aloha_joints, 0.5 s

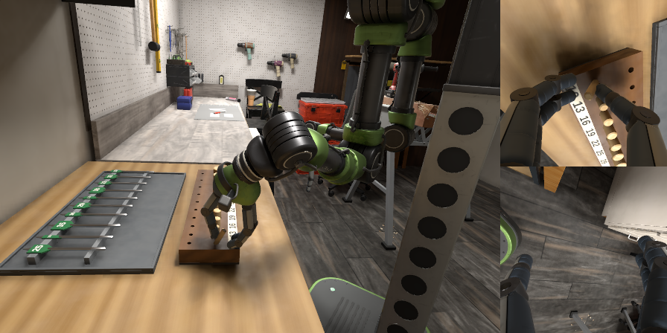R joints 5 -10 100 12 -106 19, 417 -229 691, 37 -5 -93, 84 -41 36, 126, tips 0 -75 146, 12 74 147, -12 74 147. L joints 83 -11 124 44 -89 123, 218 548 853, 16 5 -99, 94 30 16, 22, tips 0 23 147, 12 -17 147, -12 -17 146. Torso joints 594. Base. Camera -89 927 1177, 53 -78 -34, -81 -58 6
[1.453, -0.186, 2.167, 0.768, -1.545, 2.152, 0.18, 0.000, 0.023, 0.147, 0.012, -0.017, 0.147, -0.012, -0.017, 0.146, 0.088, -0.179, 1.754, 0.212, -1.850, 0.332, 1.00, 0.000, -0.075, 0.146, 0.012, 0.074, 0.147, -0.012, 0.074, 0.147, 0.594, 0.000, 0.000, 0.000]

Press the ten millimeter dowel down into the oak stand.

[1.452, -0.191, 2.155, 0.760, -1.535, 2.141, 0.11, 0.000, 0.014, 0.145, 0.012, -0.017, 0.147, -0.012, -0.016, 0.147, 0.087, -0.180, 1.755, 0.212, -1.850, 0.333, 1.00, 0.000, -0.075, 0.146, 0.012, 0.074, 0.147, -0.012, 0.074, 0.147, 0.594, 0.000, 0.000, 0.000]
